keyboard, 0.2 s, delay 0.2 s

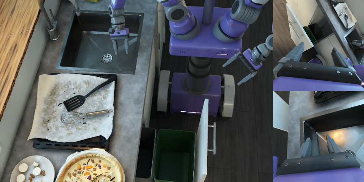R -178 1422 1080, 6 77 -64, -98 15 9, 51. L 351 1267 812, -70 68 -24, -59 -35 73, 94. Camera 2164, -6 86 50, 100 7 0

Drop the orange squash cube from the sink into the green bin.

R> a6 f41 s5 i4 q2 j3
